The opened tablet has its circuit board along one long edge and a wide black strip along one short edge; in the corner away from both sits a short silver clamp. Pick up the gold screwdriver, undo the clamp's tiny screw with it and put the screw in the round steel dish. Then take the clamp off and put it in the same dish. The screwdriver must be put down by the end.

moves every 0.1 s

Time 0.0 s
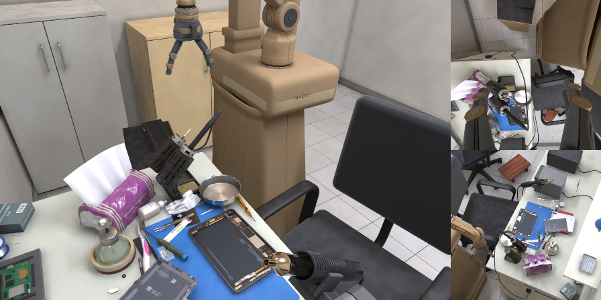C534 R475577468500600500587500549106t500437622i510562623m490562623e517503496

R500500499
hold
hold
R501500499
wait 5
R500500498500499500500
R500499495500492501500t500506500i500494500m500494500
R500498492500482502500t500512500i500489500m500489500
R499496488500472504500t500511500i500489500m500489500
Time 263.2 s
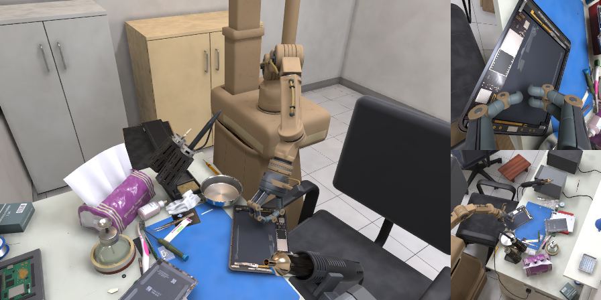C534 R522646387469579447422447467006t500489608i510509609m490510609e541570460

R508502493500499500500
R507501493500499500500t500499501
R506501494499499500500
R506501494499499500500t500500501
R505501495500499500500
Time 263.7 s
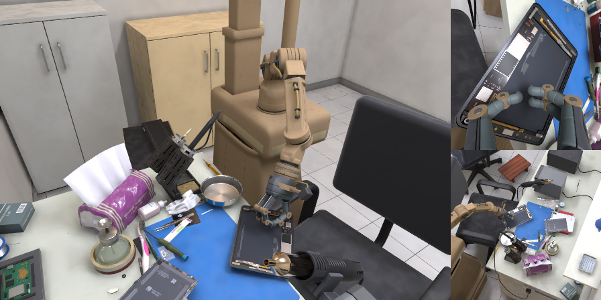C534 R526646385470578446422447466007t500489608i510509609m490510609e543572459

R503501495500499500500
R502501496
hold
hold
R500500499
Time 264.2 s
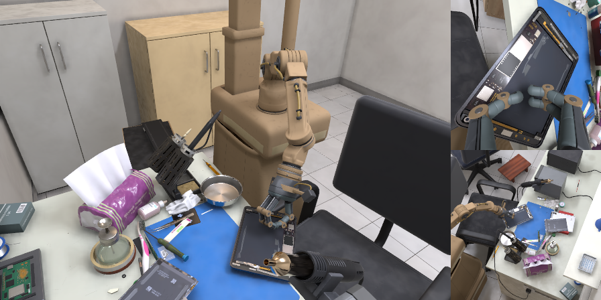C534 R527646383470579446423447465006t500489609i510509609m490510609e543573459

hold
R500501499
hold
hold
R501501498499499500500t500500499
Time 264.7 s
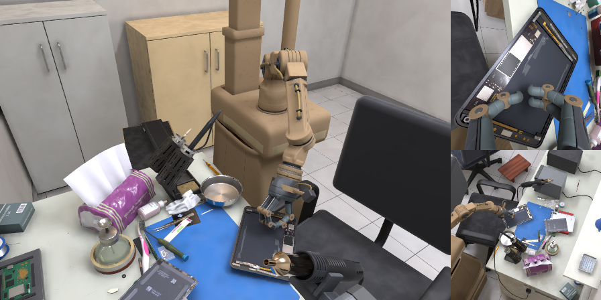C534 R528646383470579446423447465006t500489609i510509609m490510609e543573459

R502501497
R502500496500498500500
R503500495500497500500
R504501494499497499500t500499501
R506501493499497499500
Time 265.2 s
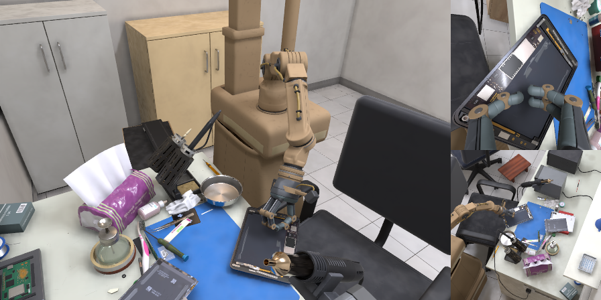C534 R529646381473578443424447463005t500490607i510509609m490510609e543574458

R506500492499496500500
R506500490499495500500t500499501
R506501490499495499500
R506501490499495499500
R506500490499495500500
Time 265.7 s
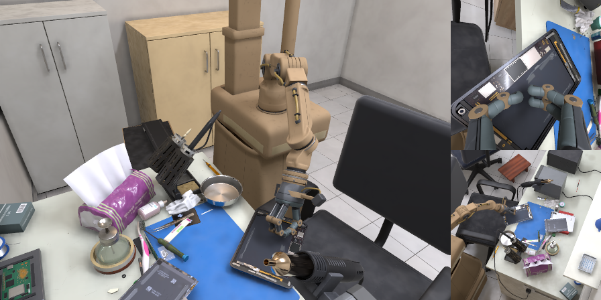C534 R533646376479578440427447457006t500489608i510509609m490510609e544578457

R505500489499495500500
R505501489499496499500
R504501489499496499500
R503500490499495500500
R503501491499496500500t500500501
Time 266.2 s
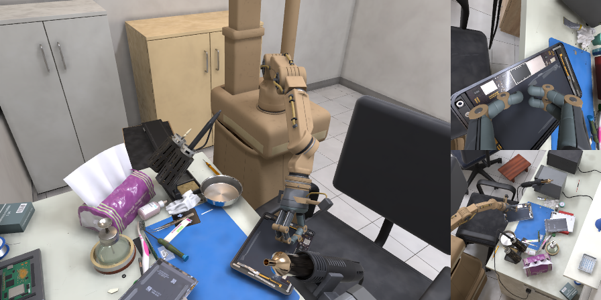C534 R536646371485577438431447451006t500489608i510509609m490510609e543583456

R503501493499497499500
R502500494499497499500
R501500495
R500501496
R500502498500499500500
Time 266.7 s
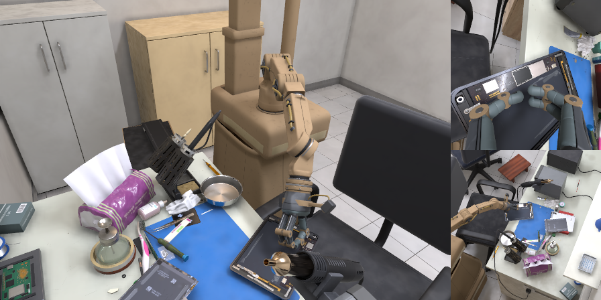C534 R537646368488576436432447449005t500490609i510509609m490510609e543588455

Rt500499500
R500500499
hold
hold
Rt500499500
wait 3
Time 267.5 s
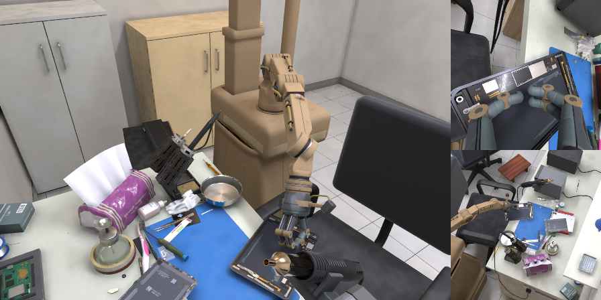C534 R537646368489576436432447448006t500489608i510509609m490510609e543588455

R500500499
R500499499
R499499499
R496497500
R492496500
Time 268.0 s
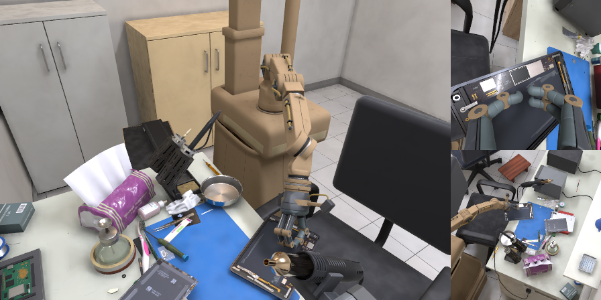C534 R536645368489576436432447448006t500489608i510509609m490510609e542588455

R487496500t500501500
R483497500499500501500
R478499500498499501500
R473500501498499500500
R471499501498498500500
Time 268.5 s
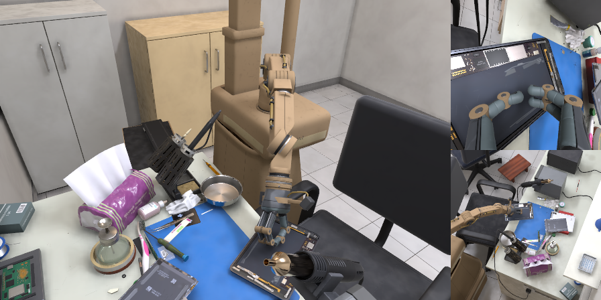C534 R524644368490575434433446449005t500490608i510509609m490510609e537585456

R471499501
R474500501499499501500
R480500501498499501500
R489500500
hold
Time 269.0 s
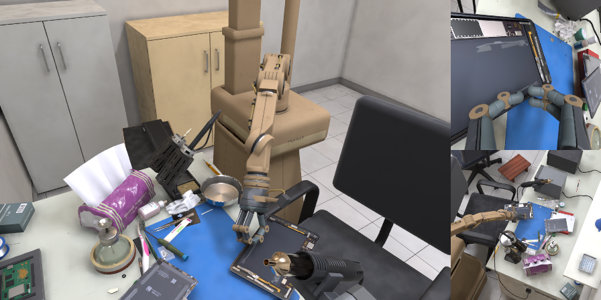C534 R514644369490573432435444449005t500490608i510509609m490510609e530586457

hold
R500500500
hold
R499502499
R498503499
R498503499
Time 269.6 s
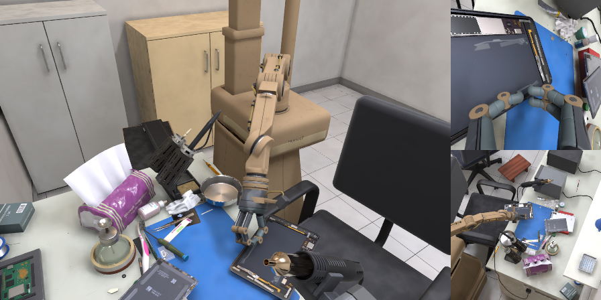C534 R513645368490573432435444449005t500490608i510509609m490510609e530588457

R499502499
R499502500
R499502502501500501500
R498502503502500501500t500499500
R498501504502500501500
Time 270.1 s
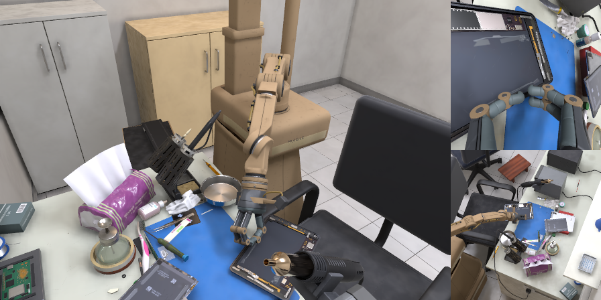C534 R513645369490574434435444448004t500491607i510509609m490510609e530588457

R497501506502501502500
R496501507503501503500t500498501
R496501508504501503500
R496501509504501503500t500498501
R495501509504501504500t500497501
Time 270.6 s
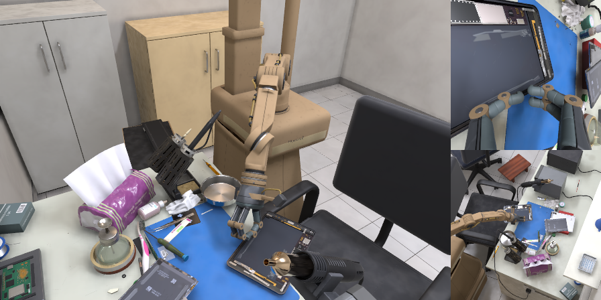C534 R511645373485577438437444446005t500490608i510509609m490510609e530583457

R495501510504501504500
R495501510504501503500t500497502
R495501509504501503500
R495501509504501504500
R495502510504501504500
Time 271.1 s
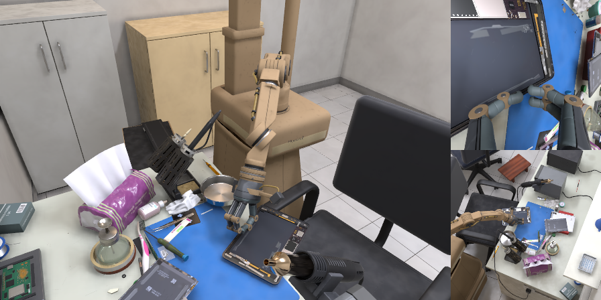C534 R508645379478580444440444443006t500489608i510509609m490510609e530579458

R495502510504501503500
R495502509504501503500
R495501509504501504500
R495502509504501504500
R495502509504501503500
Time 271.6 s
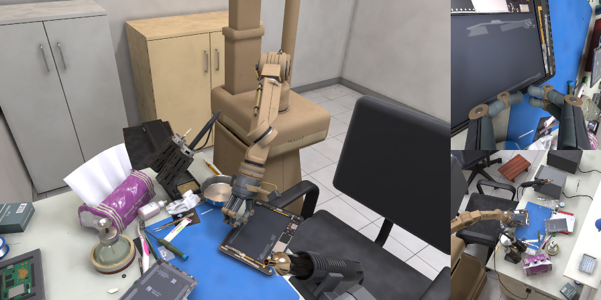C534 R505645384472582451442445440005t500490608i510509609m490510609e531575459

R495502508504501503500
R496502506503501503500
R497501505502500502500
R497502504502500501500
R498502503501501501500
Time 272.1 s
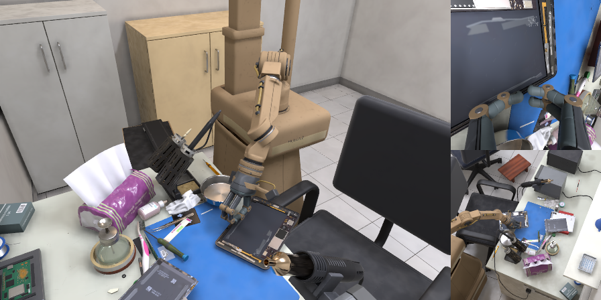C534 R504646387469584455444445438005t500490608i510509609m490510609e531574459

hold
hold
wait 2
R498501500
R497501501501499501500t500497501
R497501502
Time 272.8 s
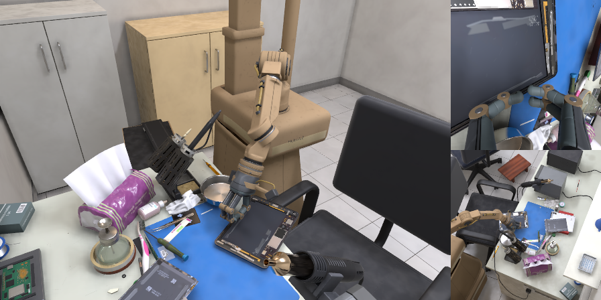C534 R504646388468584456444446438005t500490608i510509609m490510609e531574460

R497501502501499501500t500497501
R496502503502499502500
R495502504502499502500t500497502
R494502505502498502500
R494502504502498502500
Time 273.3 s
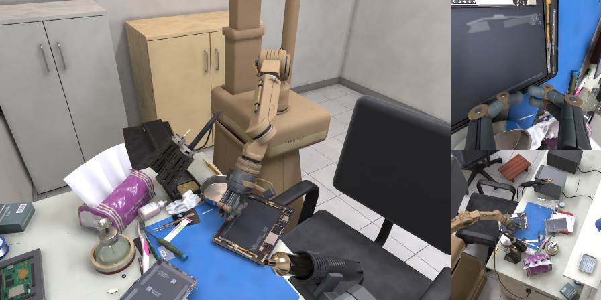C534 R501646390467584458447446434006t500489608i510509609m490510609e531573460

R495502503502499501500
R496502503502499501500
hold
R497502501
hold
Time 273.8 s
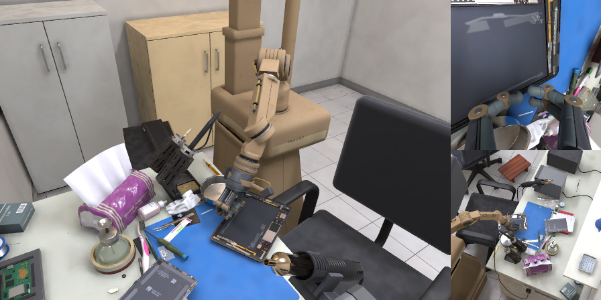C534 R500646392466585459449447433006t500489608i510509609m490510609e530572460

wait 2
R499501500
R500499499501499501500t500494502i500503500m500503500
R503493497502497500500
R507486496504495499500t500494501i500503500
R509486500506493498500t500499499
